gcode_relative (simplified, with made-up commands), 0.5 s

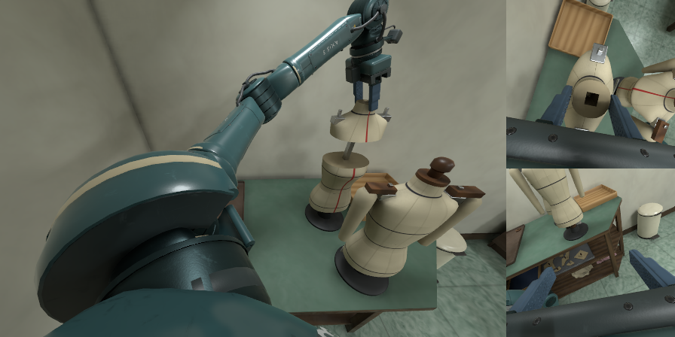R 320 -315 975, 57 71 -42, 75 -66 -9, 110. L 608 367 1229, 35 -14 -93, -37 -93 0, 54. Base. Head 61 37. Camera 72 76 1374, 39 70 -60, 87 -49 0

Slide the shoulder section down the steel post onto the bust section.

T2 G91 G1 X-0.2 Y0.3 Z-74.2 A0.1 B0.0 C-1.6 S44.1
